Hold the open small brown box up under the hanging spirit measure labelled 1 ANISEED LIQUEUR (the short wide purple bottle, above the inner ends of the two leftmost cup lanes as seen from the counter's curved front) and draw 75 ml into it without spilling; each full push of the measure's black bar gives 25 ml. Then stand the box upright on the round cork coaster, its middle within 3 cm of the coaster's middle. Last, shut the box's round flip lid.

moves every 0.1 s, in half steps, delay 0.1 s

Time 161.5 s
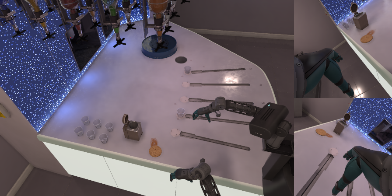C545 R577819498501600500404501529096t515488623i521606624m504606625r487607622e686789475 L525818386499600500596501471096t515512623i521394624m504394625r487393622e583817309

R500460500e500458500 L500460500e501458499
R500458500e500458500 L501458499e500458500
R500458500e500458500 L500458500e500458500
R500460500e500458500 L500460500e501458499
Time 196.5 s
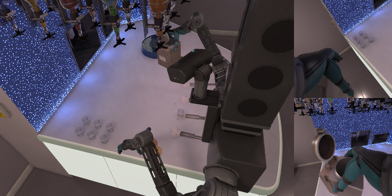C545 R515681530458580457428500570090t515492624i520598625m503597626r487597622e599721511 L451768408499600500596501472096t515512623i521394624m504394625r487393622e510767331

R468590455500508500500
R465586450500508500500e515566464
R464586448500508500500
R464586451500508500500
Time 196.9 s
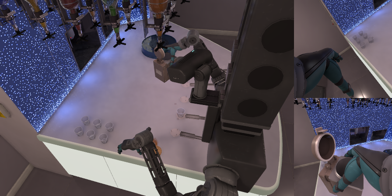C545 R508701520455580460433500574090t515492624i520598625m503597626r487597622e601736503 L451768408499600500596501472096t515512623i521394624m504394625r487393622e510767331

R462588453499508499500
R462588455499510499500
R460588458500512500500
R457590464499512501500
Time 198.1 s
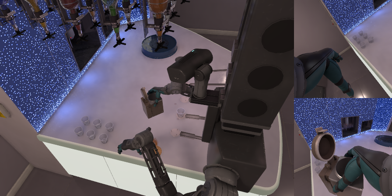C545 R483762494445580475459500591090t515492624i520598625m503597626r487597622e604760479 L451768408499600500596501472096t515512623i521394624m504394625r487393622e510767331

R493584432500518500500e502540432
R496582429500516500500e504536426
R497578428500516500500e504532424
R500578428500516500500e504526421
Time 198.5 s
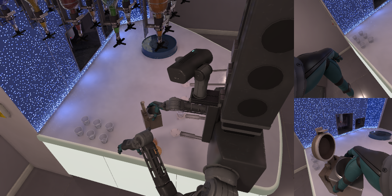C545 R482780479443580483471500596090t515492624i520598625m503597626r487597622e605767463 L451768408499600500596501472096t515512623i521394624m504394625r487393622e510767331

R504578426500514500500e507522421
R504580432499512501500e509516428
R503582442499510501500e507510440
R503584459500508503500e506504456
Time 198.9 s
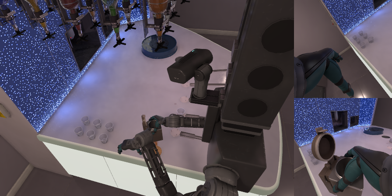C545 R482798464441580489482500598090t515492624i520598625m503597626r487597622e606771447 L451768408500600500596501472096t515512623i521394624m504394625r487393622e510767331

R502586474500504506500e507500470
R503588489502500507500e505498489
R501584496502496507500e500498508
R501572501e496500513
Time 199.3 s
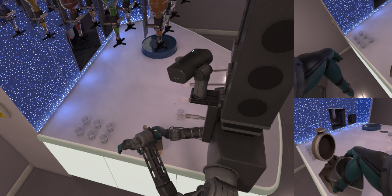C545 R482817459437577491484498599090t515492624i520598625m503597626r487597622e607771444 L451768408499600500596501472096t515512623i521394624m504394625r487393622e510767331

R503556503500498503500e493502516
R503538500e493502513
R500526503e493500504
R499516501e494500497
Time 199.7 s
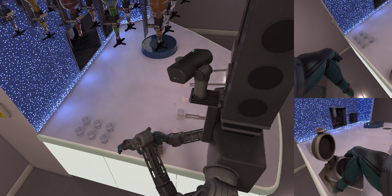C545 R483829459436576490482498598090t515492624i520598625m503597626r487597622e605771446 L451768408499600500596501472096t515512623i521394624m504394625r487393622e510767331

R500512500e497502497
R503510500500500500500e500502500
hold
hold
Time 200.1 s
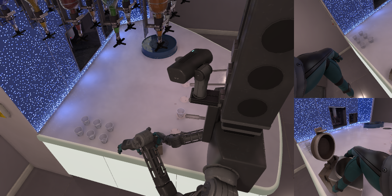C545 R482830459436576491482497598090t516492624i521598625m503597626r488597622e605772446 L451768408499600500596501472096t515512623i521394624m504394625r487393622e510767331

R500498500500500500500
hold
R500498500
hold
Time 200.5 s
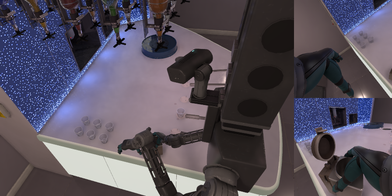C545 R482830459436577491482496598090t516492624i520598625m503597626r488597622e604772446 L451768408499600500596501472096t515512623i521394624m504394625r487393622e510767331

Rt499548500
R500498500500500500500
hold
hold
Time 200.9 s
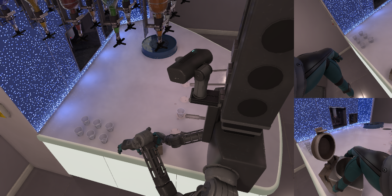C545 R482830459437577491482496598089t515493624i520598625m503597626r488597622e604772446 L451768408499600500596501472096t515512623i521394624m504394625r487393622e510767331

hold
R500500500t499535503i500479502m501482499r500495500
Rt500512502i500493501m500494500r500498500
Rt500499499i500501500m500501500r500501500
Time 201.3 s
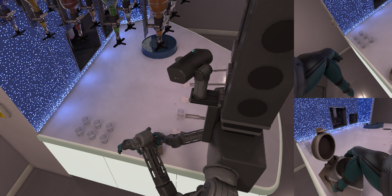C545 R482830459437577491482497598091t515492624i520598625m503597626r488597621e604772446 L451768408499600500596501472096t515512623i521394624m504394625r487393622e510767331

Rt500498498i500503500m500503500r500503500
Rt500495497i500501501m500505500r500504500
Rt499487494i500517493m501518494r500519494
Rt499485493i501517491m501515494r500518494
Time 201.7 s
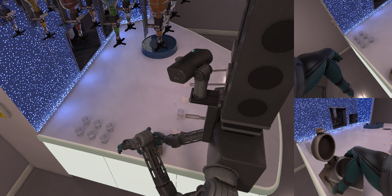C545 R482830459436577491482496598096t515488621i520603625m503602626r488601621e604772446 L451768408499600500596501472096t515512623i521394624m504394625r487393622e510767331

Rt500493497i501514493r500512496
Rt501500501i501502499r500502499
Rt498503502i500497502
Rt498502501
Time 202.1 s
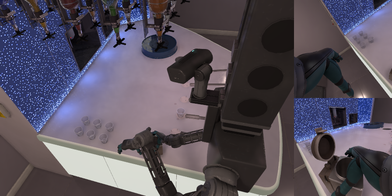C545 R482830459436577491482497598096t515478618i521618618m504615620r487616616e605772446 L451768408499600500596501472096t515512623i521394624m504394625r487393622e510767331

Rt501500500
Rt502500499
R504496501499500501500
R509488503
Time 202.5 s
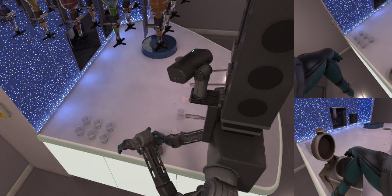C545 R482830459436577491482497598096t516480618i521615619m504615620r488616616e605772446 L451768408499600500596501472096t515512623i521394624m504394625r487393622e510767331

R509464503
R504440501500498497500t500499500
R493420499500490489500t501499500e501494534
R479408496502484480500t500499500e477498550
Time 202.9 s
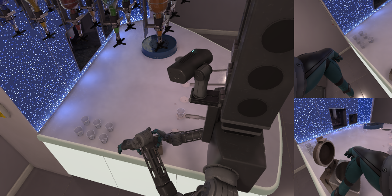C545 R484821459438577490481498598096t516479618i521615619m504615620r488616616e607770449 L451768408499600500596501472096t515512623i521394624m504394625r487393622e510767331

R464406491505478477500t499500500e454504550
R459416482507474476500e436508544
R454430478507472476500e424508535
R447444477507472479500e417506528
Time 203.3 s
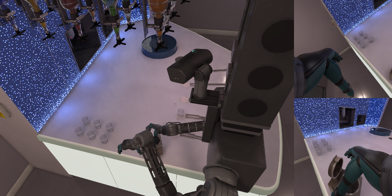C545 R477803456454587484464499593096t515479618i521615619m504615620r488616616e595772459 L451768408499600500596501472096t515512623i521394624m504394625r487393622e510767331

R444456466508472480500e413504519
R447470457508474483500
R462498444505482489500
R483522439503492494500
